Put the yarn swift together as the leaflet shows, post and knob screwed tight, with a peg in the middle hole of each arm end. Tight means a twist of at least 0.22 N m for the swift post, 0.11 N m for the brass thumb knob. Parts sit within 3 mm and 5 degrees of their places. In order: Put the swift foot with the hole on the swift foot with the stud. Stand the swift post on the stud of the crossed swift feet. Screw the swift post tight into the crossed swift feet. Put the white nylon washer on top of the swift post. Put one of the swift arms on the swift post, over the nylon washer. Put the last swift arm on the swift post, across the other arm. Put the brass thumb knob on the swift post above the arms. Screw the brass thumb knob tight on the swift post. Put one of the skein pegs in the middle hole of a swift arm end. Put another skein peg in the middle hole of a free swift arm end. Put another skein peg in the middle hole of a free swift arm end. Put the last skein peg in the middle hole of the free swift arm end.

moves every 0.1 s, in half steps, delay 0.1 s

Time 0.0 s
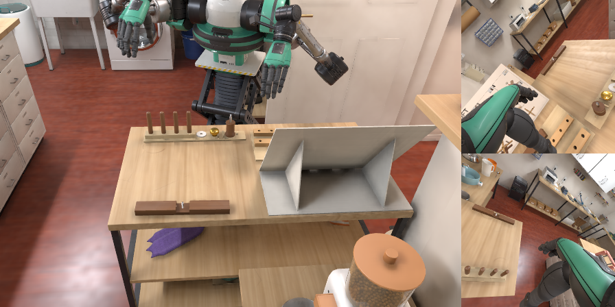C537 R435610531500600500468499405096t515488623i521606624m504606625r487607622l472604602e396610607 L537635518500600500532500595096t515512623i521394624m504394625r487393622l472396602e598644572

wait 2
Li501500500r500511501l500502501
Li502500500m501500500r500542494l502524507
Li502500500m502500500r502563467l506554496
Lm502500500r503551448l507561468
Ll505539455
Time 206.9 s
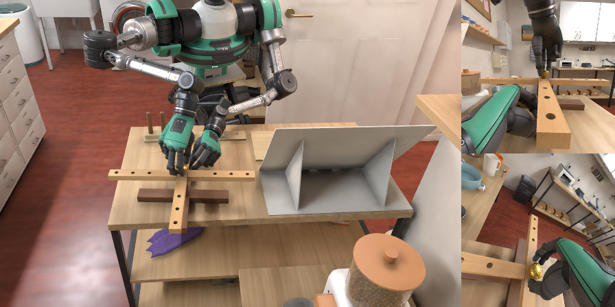C537 R473660447499600500477500403037t514521624i525572625m506574626r490542558l478541552e409608515 L476682472446563444466544583004t516463624i524443626m506443625r490460566l478461560e555665578

R497502500503394497500r500499504l500499504
R497502497500400497500r500500504
R497502497500408497500r500500502l500500502 Lt493512502
R497500497501412496500e494506503
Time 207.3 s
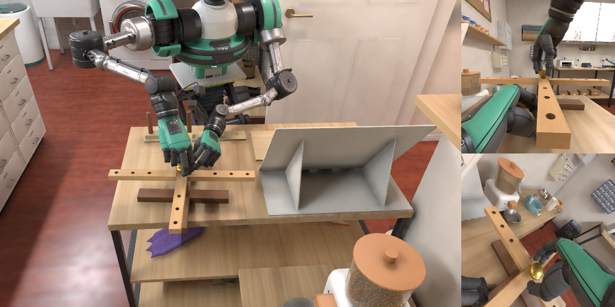C537 R473660447499600500551501414040t514519624i524574625m506575625r490541563l478539557e396611522 L476682472446563444466544583004t516462624i524443626m506443625r490460566l478461560e555665578

R497500497501412496500r500500502
R497500497500412497500r500500502l500500501
R497500497501406499500r500499501
R499502496503398497500r500499501l501500501 Lt492513501
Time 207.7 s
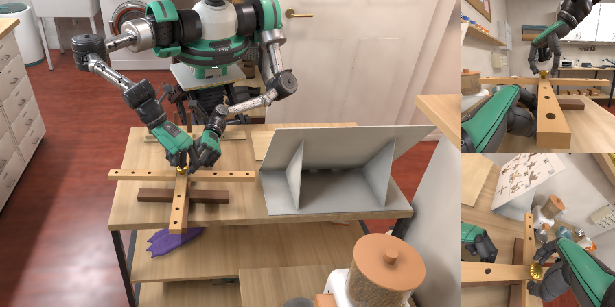C537 R472660447499600499593501464041t514519624i524574625m506575625r490541565l478539559e398613521 L476682472446563444466544583004t516462624i524443626m506443625r490460566l478461560e555665578

R500502497503398497500e594506454
R500502497501402499500
R500500500501432499500
R501504501501470501500 Lt493512502
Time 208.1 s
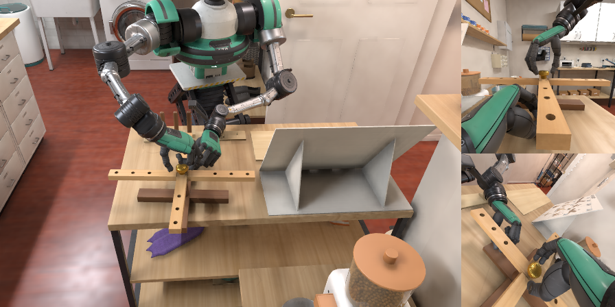C537 R472660447501600499594499535041t514519624i524574625m506575625r490540566l479539559e416615512 L476682472446563444466544583005t516463624i524443626m506443625r490460566l478461560e555665578

hold
R500500500501500501500 Lt492512502
R500500500t501501500i500499500
Rt501506500i500495500m500494500
R499500499t500511500m500490500 Lt492512502
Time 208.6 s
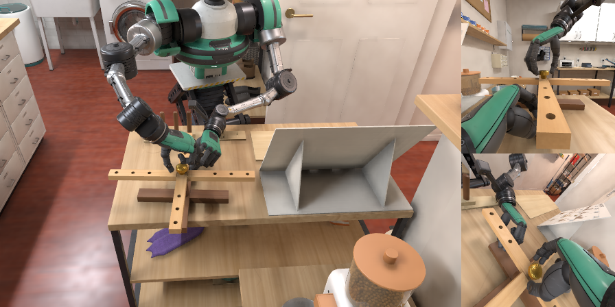C537 R472660447500600500591500541040t515519624i524574625m506575625r490540566l479539559e422615510 L476682472446563444466544583005t516463624i524443626m506443625r490460566l478461560e555665578

R499500499500504500500i500495500m500494500
R499500499500508500500t500503500i500495500m500495500
R499500499500522500500i500497500m500499500 Lt492511502
R500500500500542500500t502516495i499493498m500491497r500500498l500500499
